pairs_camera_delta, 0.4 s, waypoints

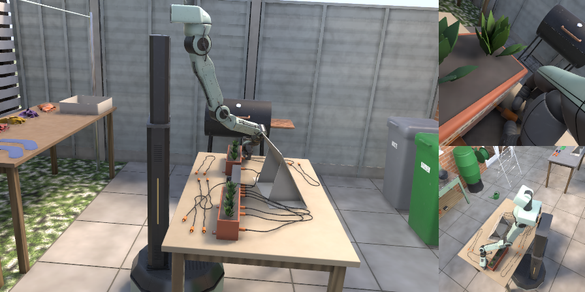R 179 88 2464, -13 95 27, -26 -30 92, 12, tips 22 34 129, 23 78 131, 8 52 90, -13 48 80. Base. Camera 803, 5 -95 -30

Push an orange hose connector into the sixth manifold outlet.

position x=+1 y=+3 z=+1 rotation rx=+0.1 ry=+0.0 rz=-0.1 grip=-4 thumb thumb_x=+0 thumb_y=+4 thumb_z=+0 index index_x=+0 index_y=-4 index_z=+0 middle middle_x=+0 middle_y=+0 middle_z=+0 ring ring_x=+0 ring_y=+0 ring_z=+0 | base forward=+0 left=+0 turn_left=+0.0
